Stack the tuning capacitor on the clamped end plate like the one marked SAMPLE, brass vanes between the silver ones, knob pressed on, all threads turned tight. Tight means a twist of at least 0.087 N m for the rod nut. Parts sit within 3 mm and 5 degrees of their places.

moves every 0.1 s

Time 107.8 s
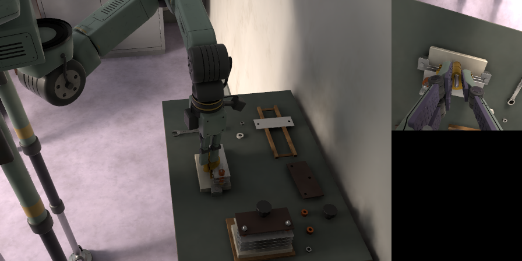C543 R505670411500600500464500593016e479606498

hold
hold
hold
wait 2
R500487500
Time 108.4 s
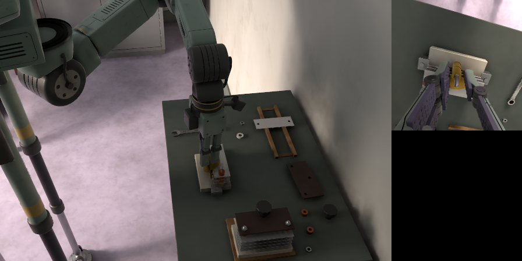C543 R505670411500600500464500593022e479606498

R501473501
R506459505501496500500
R514457512501490500540e490483501
R527475523500479500540
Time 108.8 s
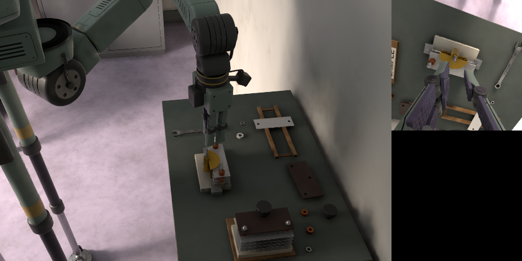C543 R508654414501600500456500590024e476600498

R538499533500469501540
R544518539500465501540
R545523539500465500540
R544524539500465499540
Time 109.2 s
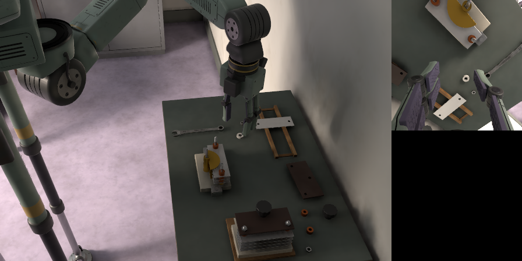C543 R526660430499600500419500559056e472601502

R544525539501464499540e500510505
R543525538501465499540
R542525537500466500540
R538522534500470499539
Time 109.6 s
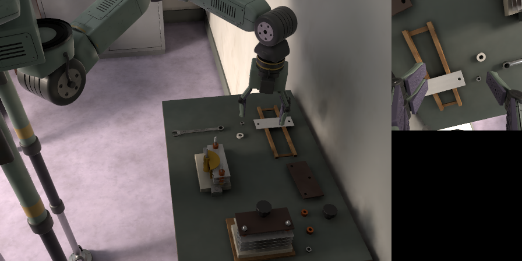C543 R543670445499600499401499514092e473605503

R532519528501475499500
R524515521501481499500
R516512513500487499500
R508507506500494499500
